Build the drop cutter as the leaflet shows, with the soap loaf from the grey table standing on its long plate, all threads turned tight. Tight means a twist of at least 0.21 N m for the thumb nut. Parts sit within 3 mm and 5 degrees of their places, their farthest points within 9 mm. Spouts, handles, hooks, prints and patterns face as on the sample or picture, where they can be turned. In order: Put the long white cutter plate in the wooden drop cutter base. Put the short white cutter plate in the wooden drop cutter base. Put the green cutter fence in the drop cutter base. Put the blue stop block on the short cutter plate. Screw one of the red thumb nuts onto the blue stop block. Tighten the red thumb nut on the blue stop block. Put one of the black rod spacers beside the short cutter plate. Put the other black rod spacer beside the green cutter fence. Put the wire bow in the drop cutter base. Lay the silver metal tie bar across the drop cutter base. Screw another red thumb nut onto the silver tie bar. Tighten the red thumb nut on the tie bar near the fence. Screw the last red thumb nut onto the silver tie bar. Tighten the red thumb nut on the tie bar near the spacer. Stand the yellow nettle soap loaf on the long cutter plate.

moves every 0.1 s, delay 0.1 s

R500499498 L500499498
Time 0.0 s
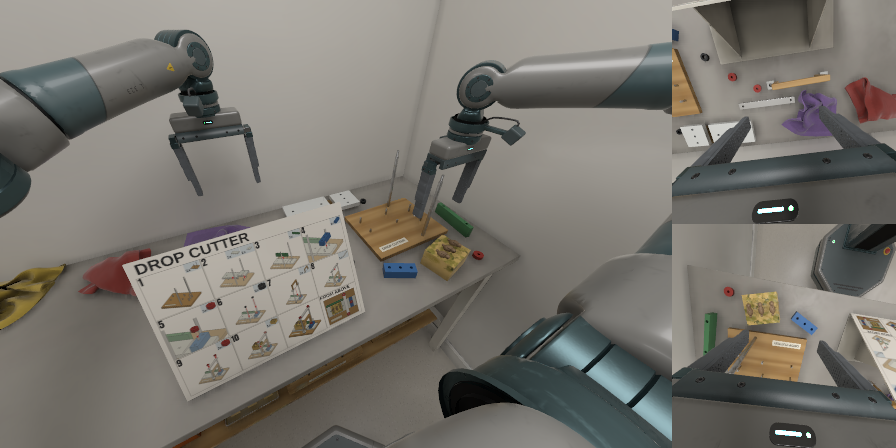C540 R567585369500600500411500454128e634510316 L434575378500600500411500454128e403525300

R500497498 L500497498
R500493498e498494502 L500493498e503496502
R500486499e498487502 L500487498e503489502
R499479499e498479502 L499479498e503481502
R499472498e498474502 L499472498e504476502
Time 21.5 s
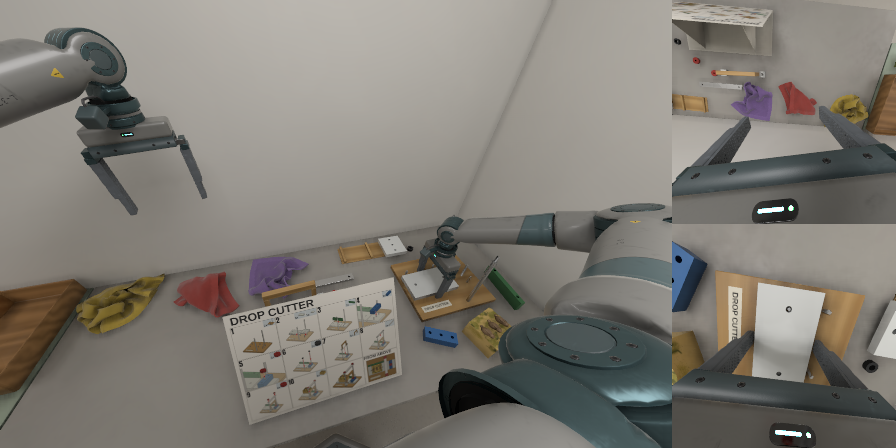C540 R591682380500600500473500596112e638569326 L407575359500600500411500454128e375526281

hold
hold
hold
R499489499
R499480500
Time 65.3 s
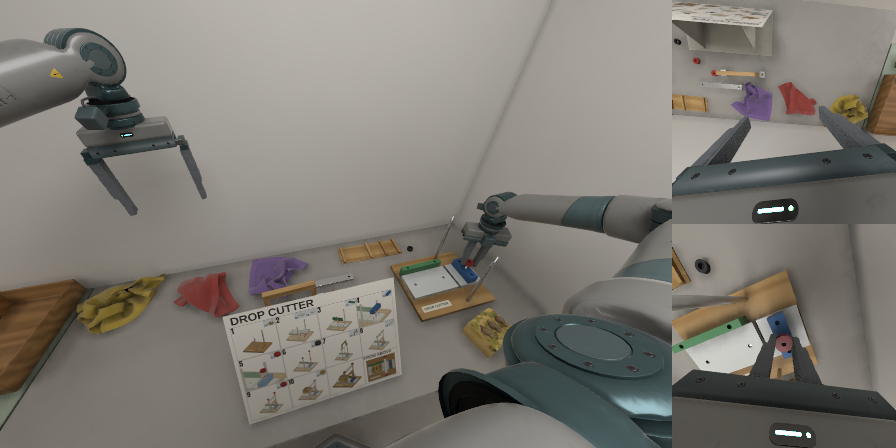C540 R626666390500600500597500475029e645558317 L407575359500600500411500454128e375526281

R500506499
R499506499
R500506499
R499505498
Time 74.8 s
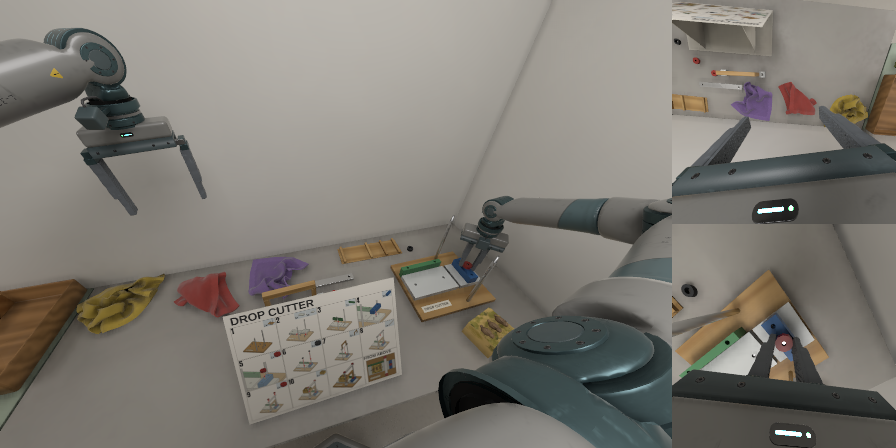C540 R626669390500600500581500442031e645559318 L407575359500600500411500454128e375526281

R501498498500576500500
R501498498500576500500
R501498498500576499500
R500498498500576499500
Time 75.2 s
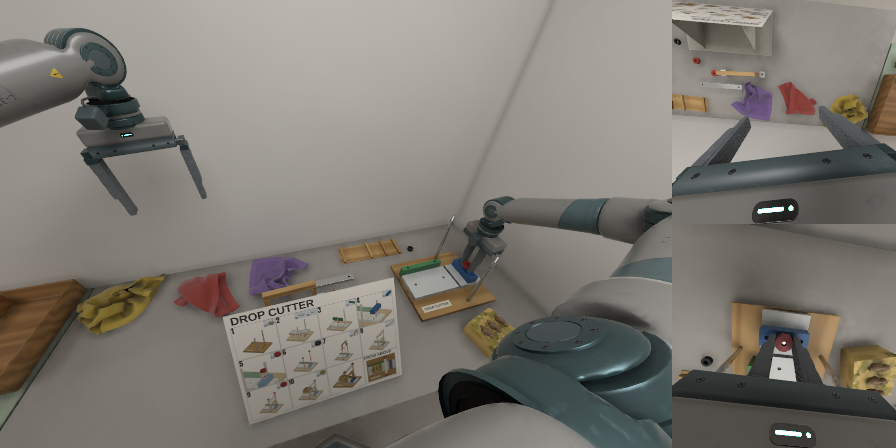C540 R626669390500600500514500401031e645559317 L407575359500600500411500454128e375526281

R500498498500577499500
R500498498500577500500
R500498497500576500500
R500498497500576500500
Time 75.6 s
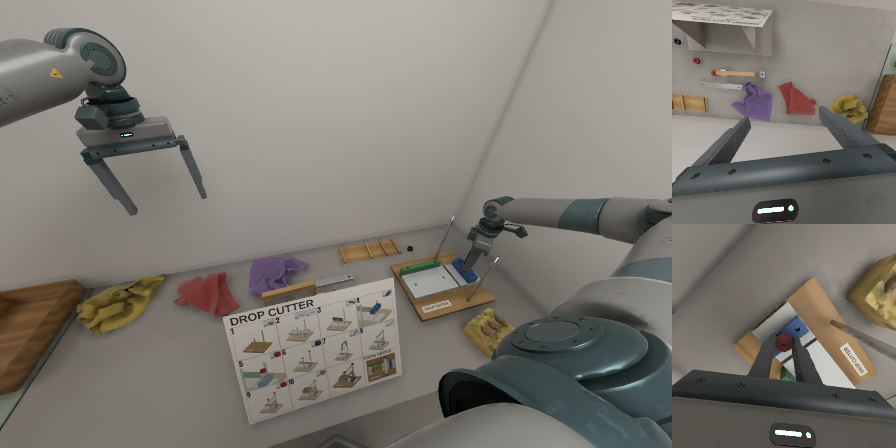C540 R626669390500600500437500422031e645559317 L407575359500600500411500454128e375526281

R500498497500576500500
R500498497500576500500
R500498497500576500500
R499498497499576500500
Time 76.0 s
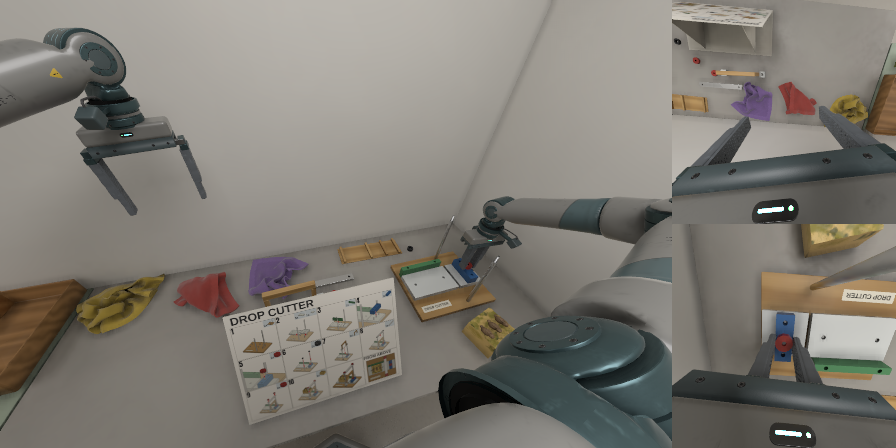C540 R626669390500600500400500492031e645559317 L407575358500600500411500454128e375526281

R499498497499576500500
R499498498499576500500
R499498498500576500500
R499498498500577500500
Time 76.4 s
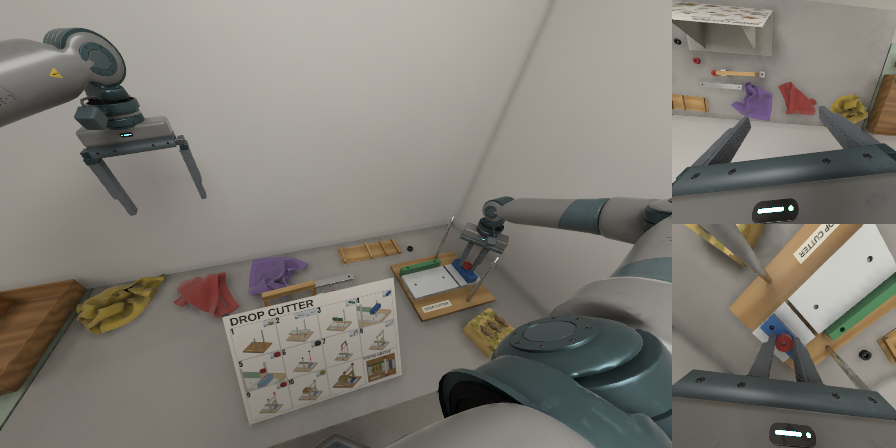C540 R626669390500600500425500567031e645559317 L407575358500600500411500454128e375526281

R499498498500577500500
R499498498500576500500
R499498498500576500500
R499498498500576500500
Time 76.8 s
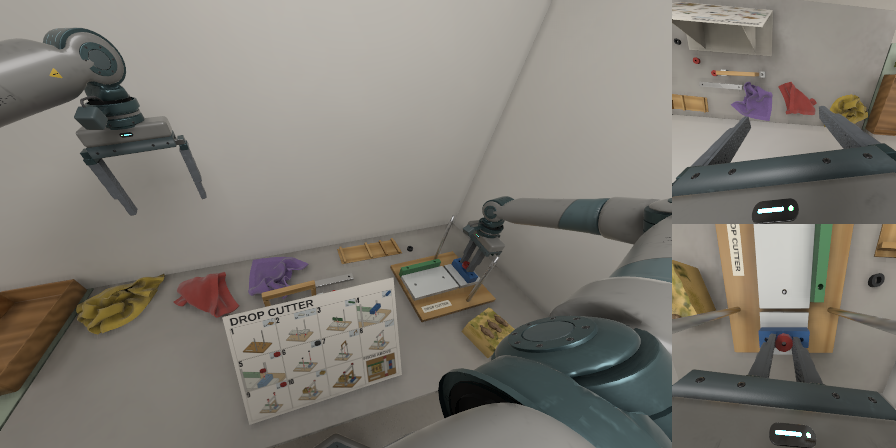C540 R626669390500600500498500600031e645559317 L407575358500600500411500454128e375526281

R499498499500576500500
R499498499500573500500
R499498499500554500500
hold
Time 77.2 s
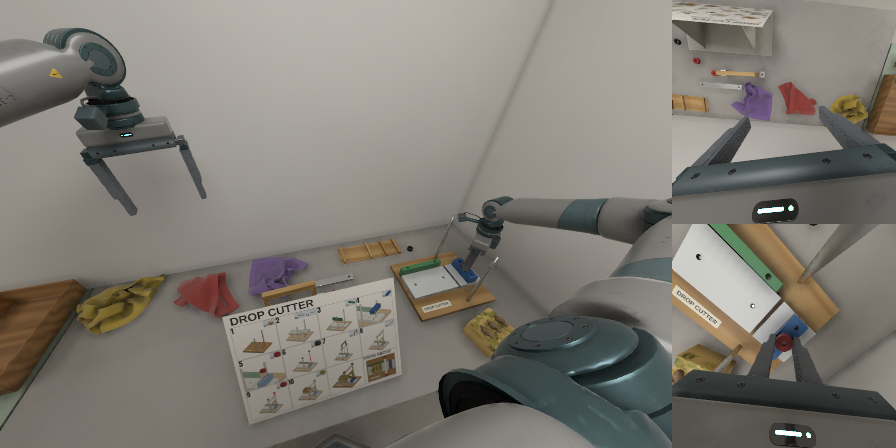C540 R626669390500600500570500572031e645559317 L407575358500600500411500454128e375526281

hold
hold
hold
hold
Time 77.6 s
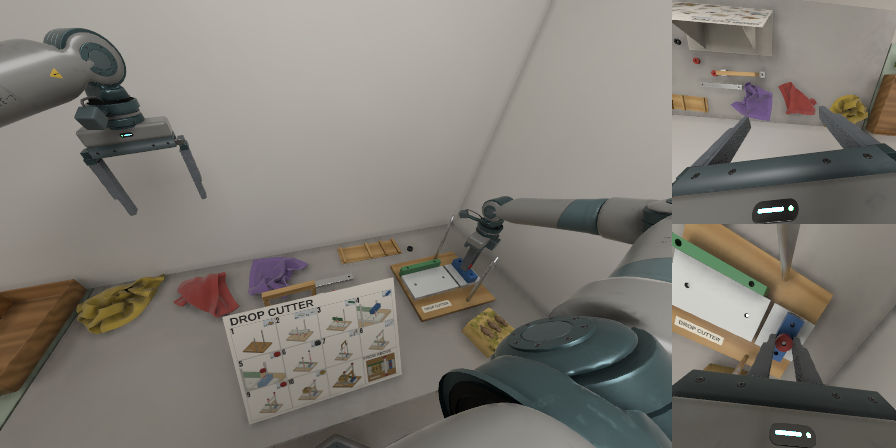C540 R626669390500600500582500558031e644559318 L407575359500600500411500454128e375526281

R499498499500498500510
R499498499500491500500
R500498498500472500500
R500499498500452500500
R500499497500436500500
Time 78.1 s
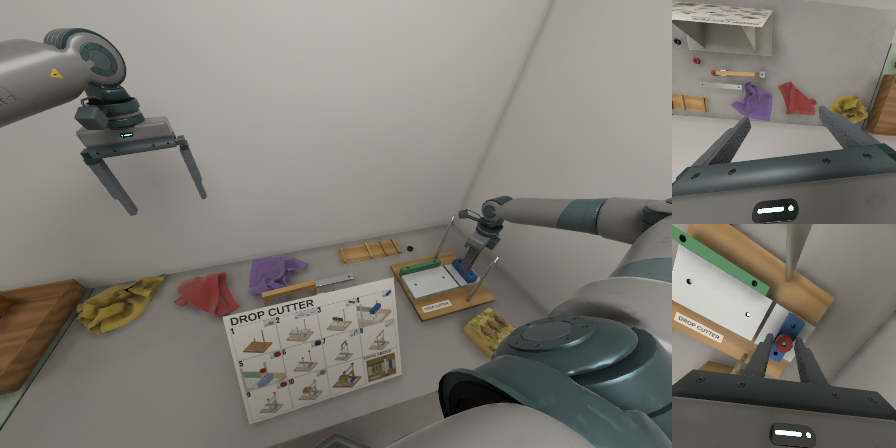C540 R626669390500600500572500569041e645559318 L407575359500600500411500454128e375526281

R500499498500428500500
R500499498500425500500
R500498498500424500500
R500498498500423500500
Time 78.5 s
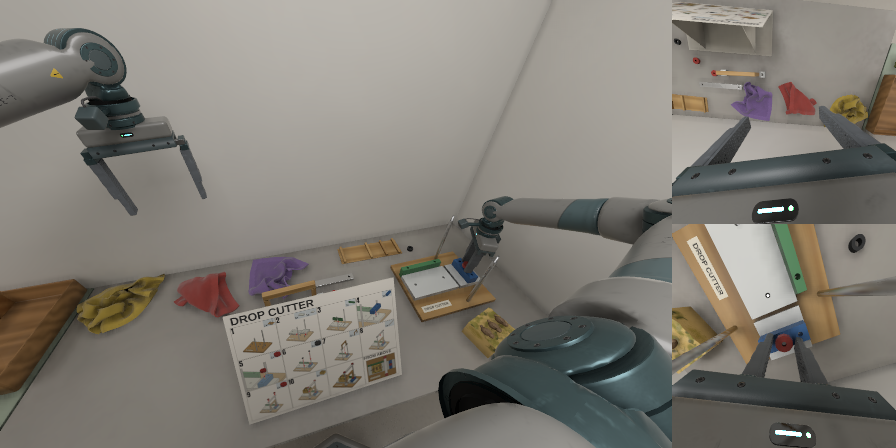C540 R626669390500600500516500599041e645559318 L407575359500600500411500454128e375526281

R500498498500423500500
R500498498500423500500
R500499498500423500500
R500499498500423500500
